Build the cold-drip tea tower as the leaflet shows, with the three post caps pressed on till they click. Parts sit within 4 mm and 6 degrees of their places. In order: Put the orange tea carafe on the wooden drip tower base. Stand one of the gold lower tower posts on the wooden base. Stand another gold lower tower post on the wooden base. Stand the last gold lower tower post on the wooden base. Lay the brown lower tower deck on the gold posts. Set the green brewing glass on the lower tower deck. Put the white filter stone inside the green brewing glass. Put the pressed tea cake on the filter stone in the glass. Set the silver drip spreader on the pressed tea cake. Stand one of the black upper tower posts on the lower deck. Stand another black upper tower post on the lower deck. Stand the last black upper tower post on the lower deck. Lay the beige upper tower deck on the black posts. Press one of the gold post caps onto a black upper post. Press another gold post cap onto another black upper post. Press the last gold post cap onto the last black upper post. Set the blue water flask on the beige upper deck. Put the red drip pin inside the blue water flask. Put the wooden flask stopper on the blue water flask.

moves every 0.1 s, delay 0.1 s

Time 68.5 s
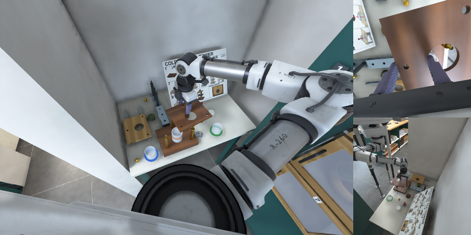C554 R508629357501600500545500411056e572551297 E509554

R467511487500509500500e486499517
R479515492e492505513
R491515497e496507508
R497509499
hold
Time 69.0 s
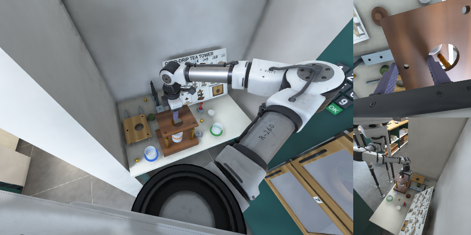C554 R496636352501600500535500406056e567551304 E509554

hold
hold
R501503500
R501506500
R501506500500500501500
R500506500
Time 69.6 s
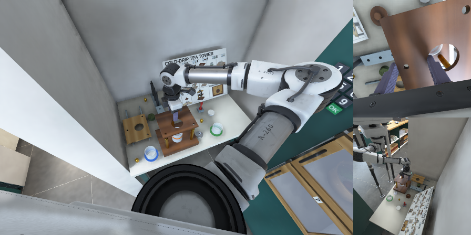C554 R496637352501600501535500406056e567552305 E509554

R500509500
R499511500
R500511500
R500510500
R500508500
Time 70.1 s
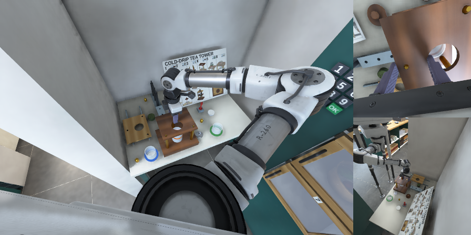C554 R496642352500600501535501406056e567555305 E509554

R500505500
hold
hold
hold
hold
R500501500500501500514
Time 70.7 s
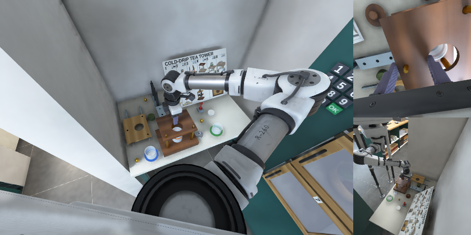C554 R496644352500600501535500406056e567557306 E509554

hold
hold
hold
hold
hold
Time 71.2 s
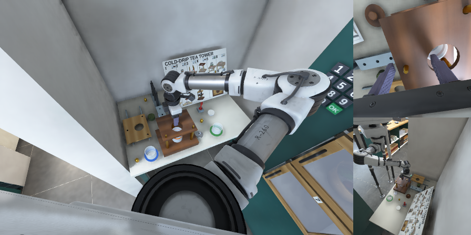C554 R496644352500600501534500406070e567557306 E509554

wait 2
R500495500
R500490500e499491498
R500483499
R501478499500499500508
R508475499
R517477500500499500500
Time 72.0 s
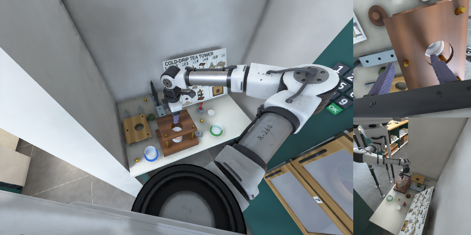C554 R496638352500600501535501406070e567553304 E509554

R533488499500496500500e516493475
R545501499500493500500e520498470
R552513499500491500500
R553519499500490500500
R554522499500490499500e519514471
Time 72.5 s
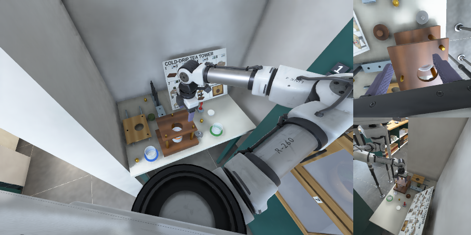C554 R514634351500600501543501410078e576551291 E509554

R553522499500490499500e516510472
R553521499500490500500e513512475
R552521499500490500500e512514476
R551522499500491499500e510514479
R546523499500493499500e508514483
